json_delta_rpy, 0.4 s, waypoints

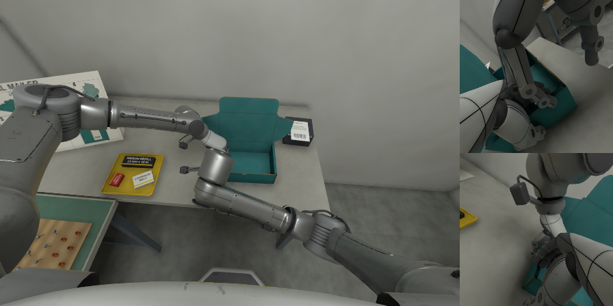R 497 91 90, -2 11 -99, 100 1 -2, 64, tips 12 10 134, 25 91 135, 7 90 133, -11 92 131. L 587 86 32, -1 7 -100, 5 100 7, 5, tips 17 -41 133, 24 -62 135, 6 -62 135, -11 -62 132. Base. Head 3 53. Camera 125 5 710, 60 3 -80, 6 -100 0

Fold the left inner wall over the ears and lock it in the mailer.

{"right": {"position": {"x": 3.9, "y": -17.8, "z": 28.9}, "rotation": {"roll": -0.2, "pitch": 2.9, "yaw": 1.0}, "grip": 0.54, "thumb": {"thumb_x": 0.5, "thumb_y": 3.5, "thumb_z": 0.0}, "index": {"index_x": 0.0, "index_y": -5.0, "index_z": 1.0}, "middle": {"middle_x": -0.4, "middle_y": -2.5, "middle_z": 2.5}, "ring": {"ring_x": 0.0, "ring_y": -5.3, "ring_z": 0.0}}, "left": {"position": {"x": 1.3, "y": 1.1, "z": -2.2}, "rotation": {"roll": -0.4, "pitch": -0.4, "yaw": 0.0}, "grip": 0.07, "thumb": {"thumb_x": 0.0, "thumb_y": 0.6, "thumb_z": -0.5}, "index": {"index_x": 0.5, "index_y": -0.5, "index_z": 0.0}, "middle": {"middle_x": 0.0, "middle_y": -1.2, "middle_z": -0.1}, "ring": {"ring_x": 0.0, "ring_y": -1.0, "ring_z": 0.0}}, "base": {"forward": 0.1, "left": 0.0, "turn_left": 0.0}, "head": {"pan": 0.1, "tilt": 0.0}}
